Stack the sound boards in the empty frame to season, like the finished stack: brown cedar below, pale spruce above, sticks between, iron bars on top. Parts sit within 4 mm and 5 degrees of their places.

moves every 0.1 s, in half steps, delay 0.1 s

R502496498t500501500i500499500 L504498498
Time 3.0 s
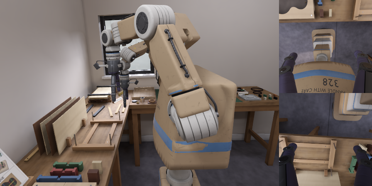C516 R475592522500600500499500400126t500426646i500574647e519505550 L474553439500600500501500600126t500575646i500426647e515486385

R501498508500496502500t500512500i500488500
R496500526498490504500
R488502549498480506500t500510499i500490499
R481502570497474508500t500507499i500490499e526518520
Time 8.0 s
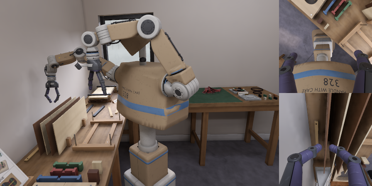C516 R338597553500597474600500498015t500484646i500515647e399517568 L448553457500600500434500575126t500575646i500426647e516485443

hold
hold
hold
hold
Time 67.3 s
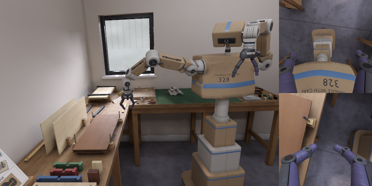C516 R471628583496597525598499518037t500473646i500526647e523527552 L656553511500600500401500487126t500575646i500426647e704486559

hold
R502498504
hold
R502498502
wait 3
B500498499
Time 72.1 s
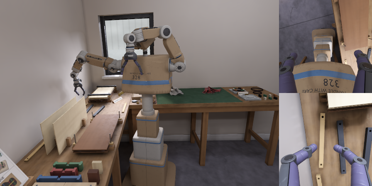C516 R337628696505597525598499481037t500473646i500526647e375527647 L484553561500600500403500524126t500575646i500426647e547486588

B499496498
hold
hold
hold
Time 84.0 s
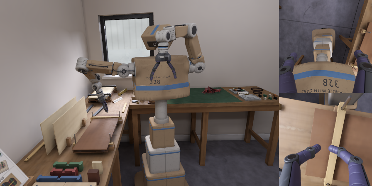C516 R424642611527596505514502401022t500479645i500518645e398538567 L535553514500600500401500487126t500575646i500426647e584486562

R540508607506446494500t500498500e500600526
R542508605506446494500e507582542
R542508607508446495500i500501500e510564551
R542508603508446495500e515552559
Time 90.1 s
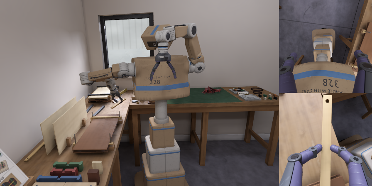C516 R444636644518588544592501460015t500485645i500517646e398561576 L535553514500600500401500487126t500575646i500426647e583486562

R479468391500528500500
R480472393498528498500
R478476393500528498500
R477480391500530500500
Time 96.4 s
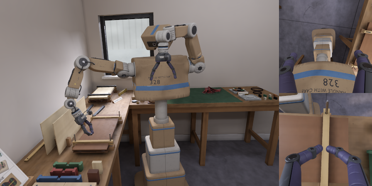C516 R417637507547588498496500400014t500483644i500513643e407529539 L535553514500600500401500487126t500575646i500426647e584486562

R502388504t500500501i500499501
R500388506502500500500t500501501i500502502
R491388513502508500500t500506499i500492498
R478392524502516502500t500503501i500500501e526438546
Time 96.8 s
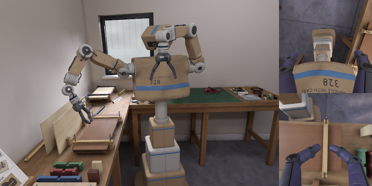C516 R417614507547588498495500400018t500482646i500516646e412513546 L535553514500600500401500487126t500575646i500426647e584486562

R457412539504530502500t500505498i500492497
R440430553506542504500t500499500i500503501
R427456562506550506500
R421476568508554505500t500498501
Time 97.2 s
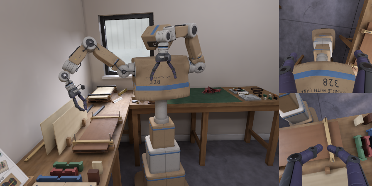C516 R406598515543590489471502404011t500485645i500513645e416501559 L535553514500600500401500487126t500575646i500426647e584486562

R419490569508556505500
R417496571509558507500
R419498569507556508500
R419496569507556508500
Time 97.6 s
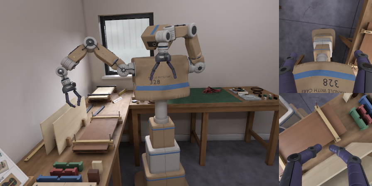C516 R389597529532592478436505423015t500484646i500516646e415501572 L535553514500600500401500487126t500575646i500426647e584486562

R419496569507558508500
R419496569509558507500
R421498566509556507500
R419498567509556507500e485532535
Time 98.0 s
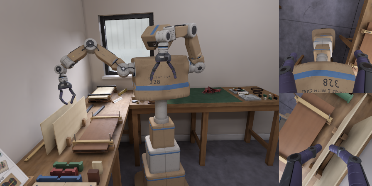C516 R371596542518594472410504456015t500484646i500516646e413504581 L535553514500600500401500487126t500575646i500426647e584486562

R423496564507554508500e481540536
R427496564507552508500e480542526
R440496553506544506500e481536512
R459496535504532506500e484526503
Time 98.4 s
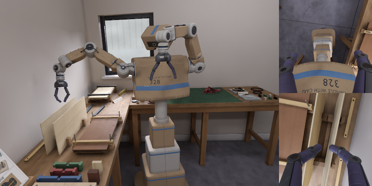C516 R354597555503596472400502493015t500484646i500516646e410511588 L535553514500600500401500487126t500575646i500426647e584486562

R479496518502516504500e490514497
Re493508492
hold
hold
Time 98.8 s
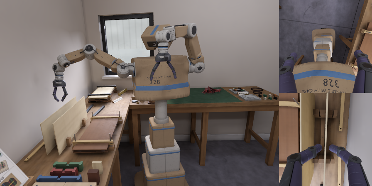C516 R350597558499596473400500504015t500484646i500516646e409514589 L535553514500600500401500487126t500575646i500426647e584486562

R502496502
hold
R502506502
R502520502
R500538500502500500500t500502499i500497499
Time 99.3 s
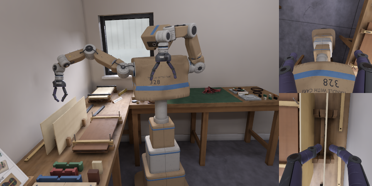C516 R350598558499596474400500503015t500484646i500516646e409514589 L535553514500600500401500487126t500575646i500426647e584486562

R500550502t500505498i500492497
R502552502t500501500i500498499
R502544502t500504499i500493498
R502530502t500497501i500504502
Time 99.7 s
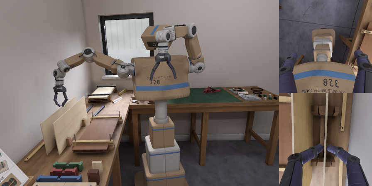C516 R349608558499597474400500503008t500486645i500511645e406520590 L535553514500600500401500487126t500575646i500426647e584486562

R504520502t500498501
R504510504
hold
R502498502
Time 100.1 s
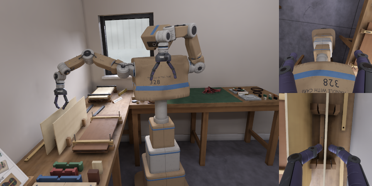C516 R349613558499597474400500503013t500485646i500514646e405523590 L535553514500600500401500487126t500575646i500426647e584486562

Rt500504500i500496500
hold
Rt500504500i500495500
Rt500504500i500495500
Rt500504500i500495500
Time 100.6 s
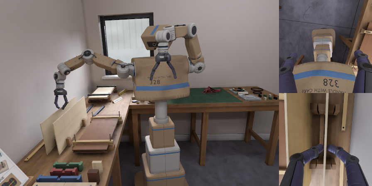C516 R349613558499597475400500503006t500489646i500511646e405523590 L535553514500600500401500487126t500575646i500426647e584486562

Rt500499500i500499500
Rt500509496i500485493
Rt500519490i500472483
R502496502t500526484i500464474
R502492502i500465475
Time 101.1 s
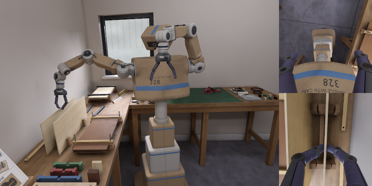C516 R349613558499597475400500503000t500492645i500507646e405523590 L535553514500600500401500487126t500575646i500426647e584486562

R504486502t500525485
R504474504
R504462504i500464475
R502446504
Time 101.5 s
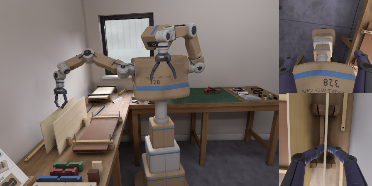C516 R349610558499597475400500503000t500492645i500507646e405522590 L535553514500600500401500487126t500575646i500426647e584486562

R502430502
R502412502
R504398502
R504394502
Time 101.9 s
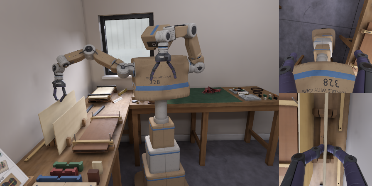C516 R349595558499597475400500503000t500492645i500507646e408515589 L535553514500600500401500487126t500575646i500426647e584486562

R504392502e509470465
R504392502
R504394502
R504396502
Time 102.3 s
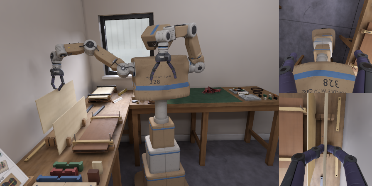C516 R349573558499597475400500504000t500492645i500507646e412507583 L535553514500600500401500487126t500575646i500426647e584486562

R504402502
R504420502
R504444504
R502470504
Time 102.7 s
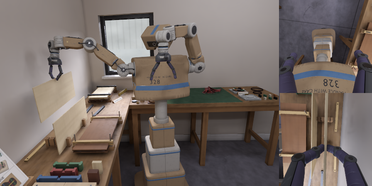C516 R349555558499597475400500503000t500492645i500507646e414502573 L535553514500600500401500487126t500575646i500426647e584486562

hold
hold
hold
hold
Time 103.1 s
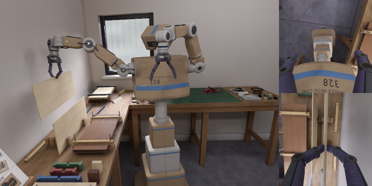C516 R349553558499597475400500503000t500492645i500507646e414502572 L535553514500600500401500487126t500575646i500426647e584486562

hold
R506496504
hold
hold
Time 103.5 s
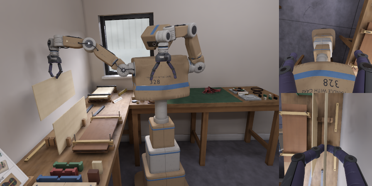C516 R349553558499597475400500503000t500492645i500507646e414502572 L535553514500600500401500487126t500575646i500426647e584486562

hold
B500502500
B500509500
B500518500
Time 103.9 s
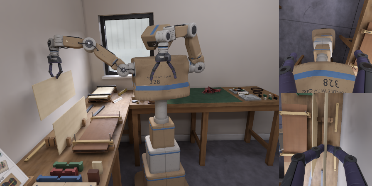C516 R349554558499597475400500503000t500492645i500507646e414502572 L535553514500600500401500487126t500575646i500426647e584486562

B500528499
B501538499
B501547498
B501554498
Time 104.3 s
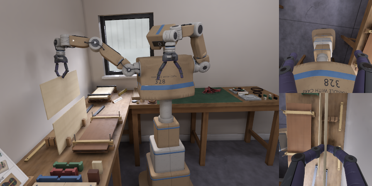C516 R362553560499597475400500504000t500492645i500507646e426501574 L548553516500600500401500488126t500575646i500426647e595485563

B500560498
B500566499
R504498504 B501568498
B501572498
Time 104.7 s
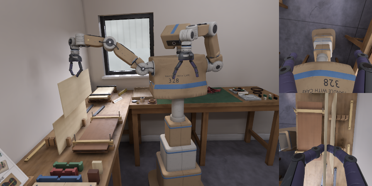C516 R387553564499597475400500504000t500492645i500507646e449501577 L573553519500600500401500488126t500575646i500426647e619485566

B501572498
B500573498
B501571498
B501567498
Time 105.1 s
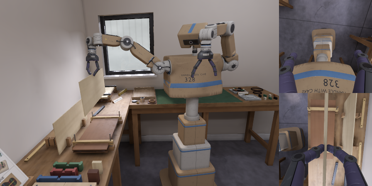C516 R417553568499597475400500505000t500492645i500507646e479502581 L603553522500600500401500489126t500575646i500426647e648486568

B501563498
B500556498
B500549499
B500540499
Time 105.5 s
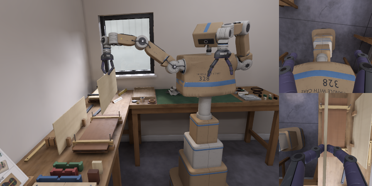C516 R442554572499597475400500505000t500492645i500507646e504502584 L627553524500600500401500489126t500575646i500426647e674486571

B500531499
B500522499
B500513500
hold
